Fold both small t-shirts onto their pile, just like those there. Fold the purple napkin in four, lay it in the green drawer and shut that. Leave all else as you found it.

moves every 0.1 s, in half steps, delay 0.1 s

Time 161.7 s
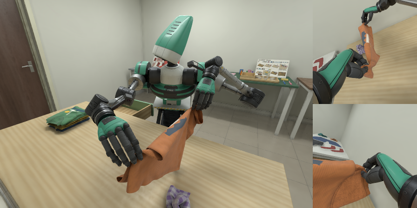C523 R488566323551575459533438428000t517543622i521559626m504557625r488553622l472555610e457566440 L545566401479598498533510594000t515453621i521441626m503445624r488448622l472446609e633569440

R497538502501500502500 L495538503
R497536502504500503500 L493538504
R495534503 L492534507
R496532505502500503500 L492532507
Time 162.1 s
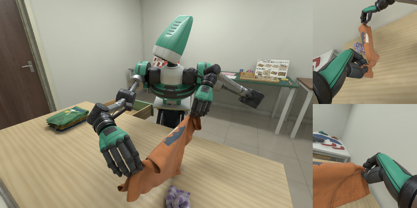C523 R488575323550576460534440428000t517543622i521559626m504557625r488553622l472555610e457569441 L543575402479598499534509594000t515453621i521441626m503445624r488448622l472446609e635572443

R490532506504500503500 L489530509
R486528508 L481528511502502499500
R479526512504500503500 L476526514
R476524514 L472524516501502497500
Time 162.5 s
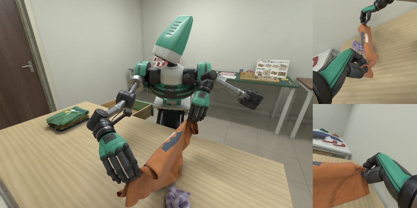C523 R486582325549578461534442426000t517543622i521559626m504557625r488553622l472555610e456572442 L541581404479598499535508593000t515453621i521441626m503445624r488448622l472446609e634574444

R476520514504500503500 L470520517
R477516515505500504500 L471516514
R477512515505500504500 L469512515502502499500
R474510515505500504500 L467510519501502497500
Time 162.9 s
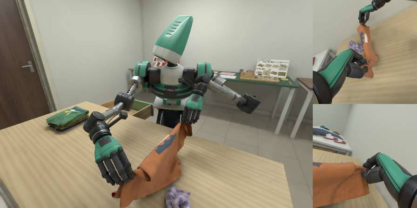C523 R480587328547580464536445425000t517543622i521559626m504557625r488553622l472555610e453576444 L534586407480598500536507593000t515453621i521441626m503445624r488448622l472446609e629578441

R470508517505500504500 L465508520501502497500
R470506517505500504500 L464508522
R470506517506500503500 L465508524
R472506516506500503500 L465508524499502498500
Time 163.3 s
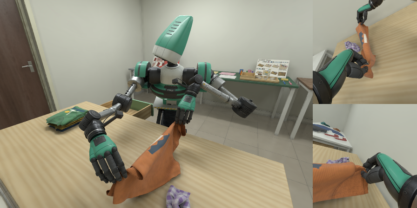C523 R474589331545583466537449423000t517543622i521559626m504557625r488553622l472555610e449578446 L527589411482598501537506593000t515453621i521441626m503445624r488448622l472446609e621582435

R470508517505500504500 L465510524
R471510518504500503500 L467512523502502499500
R471510518504500503500 L467512523502502499500
R470512517505500504500 L466512521501502497500
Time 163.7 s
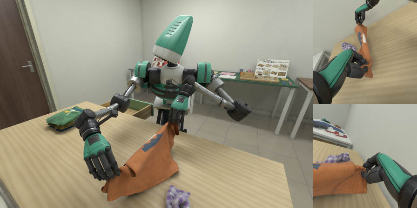C523 R468591335542585470538453421000t517543622i521559626m504557625r488553622l472555610e446580448 L520591416483599501538505592000t515453621i521441626m503445624r488448622l472446609e613585432

R470512517505500504500 L466512521
R469512518504500503500 L466512521500502500500
R470512519504500503500 L468512520500502500500
R470514519505500504500 L469514518502502499500
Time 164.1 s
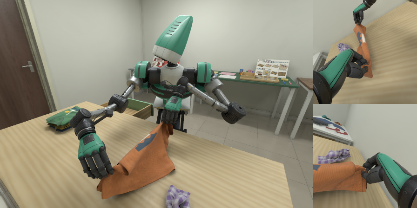C523 R461594339540587472539456419000t517543622i521559626m504557625r488553622l472555610e442581451 L512594420484599502539504592000t515453621i521441626m503445624r488448622l472446609e604588429

R469514518505500504500 L469516518502502499500
R470514517504500503500 L470516519e470504492
R470518517505500502500e479502512 L471518518499502498500
R470520517505500502500e482500513 L471520518501502497500
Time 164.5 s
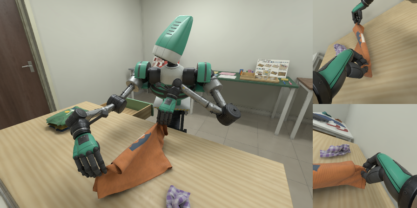C523 R454597342538589475540460418000t517543622i521559625m504557625r488553622l472555610e439583453 L505597424485599503541503591000t515453621i521441626m503445624r488448622l472446609e597589427

R470520517504500503500 L471520518
R473522517505500504500 L473522517
R473522517505500504500 L473524517500502500500
R472522516504500503500 L473522517
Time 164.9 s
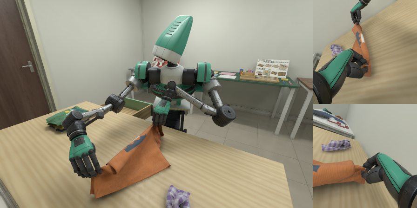C523 R448602346536591478541463416000t517543622i521559625m504557625r488553622l472555610e435584456 L499602428486599503541503591000t515453621i521441626m503445624r488448622l472446609e591591427

R472522516504500503500 L472522516502502499500
R472522516505500504500 L472522516
R474522515 L473524517
R475522516504500503500 L473522517499502498500
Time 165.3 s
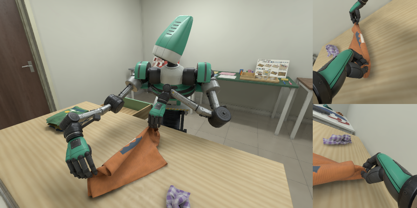C523 R442607350534592481542467415000t517543622i521559625m504557625r488553622l472555610e433584458 L493607431487599505543501590000t515453621i521441626m503445624r488448622l472446609e585593428

R475522516505500504500 L473522517501502497500
R474522515505500504500 L475522516
R474522515505500504500 L475522516
R474520515504500503500 L475522516500502500500
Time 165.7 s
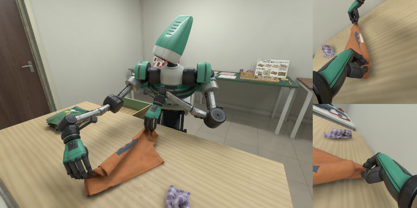C523 R437612353532593483543470415000t517543622i521559625m504557625r488553622l472555610e431585460 L488612434488599505543501590000t515453621i521441626m503445624r488448622l472446609e580595429

R476520514504500503500 L474520515
R476520514504500503500 L477520515502502499500e479502503
R476518514504500503500 L477518513
R480516513504500503500 L479516512
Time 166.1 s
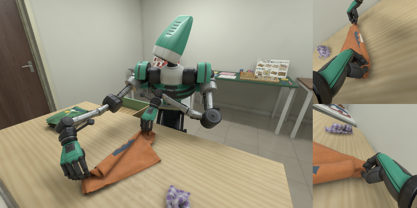C523 R431617356530594486543474414000t517543622i521559625m504557625r488553622l472555610e430585461 L482617438489599506544500590000t515453621i521441626m503445624r488448622l472446609e575597431

R489508509 L487510510
hold
hold
hold
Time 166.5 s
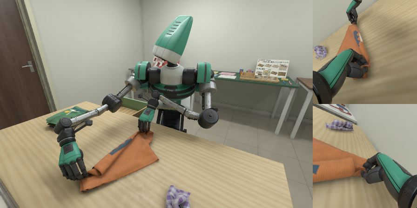C523 R428620358529595488544476413000t517543622i521559625m504557625r488553622l472555610e429585462 L479620440489599506545500590000t515453621i521441626m503445624r488448622l472446609e572597431

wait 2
Rt500510496i499490496r500501500 Lt502490496i499510496m501503499r500499500l500499500
Rt499503499i499494498m500498499r500503500l500503500 L500498500t501499500i500506498m501500500r500497500l500497500
R500498500t498495502i500498499m500501500r500505500l500505500 Lt500508502i500502499m500497500r500494500l500494500
Rt498492503i501500500m500502501r500505500l500506500 Lt500511503i500501500m500497501r500494500l500494500
Rt499492502 Lt499511502m500497501
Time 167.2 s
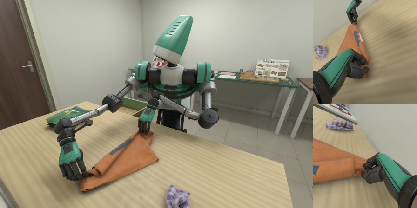C523 R428619358529595488544476413003t516540623i521558625m504558625r488556622l472559610e429585462 L479619440489599506545500590000t515458623i521442625m504443624r488444622l472442609e572597431

Ri500501500 Lt500506501i500499500
Rt500495500i499505500m500504500r500505500l500504500 Lt500506500i500495500m500495500r500495500l500495500
R500498500
hold
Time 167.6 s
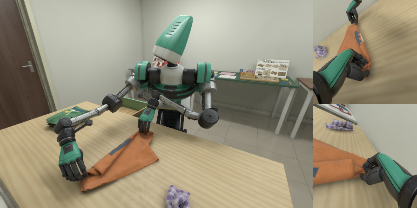C523 R428619358529595488543476413014t515532624i521561625m504561625r488561622l472563610e429585461 L479619440489599506545500590014t515468624i521439625m504439625r488439622l472437609e572597431

Ri500501500
Rt500495500i500504500m500505500r500505500l500505500 L500498500t500505500i500495500m500495500r500495500l500495500
R500498500 Li500496500m500496500
Li500497500m500497500r500497500l500497500
Lt500501500
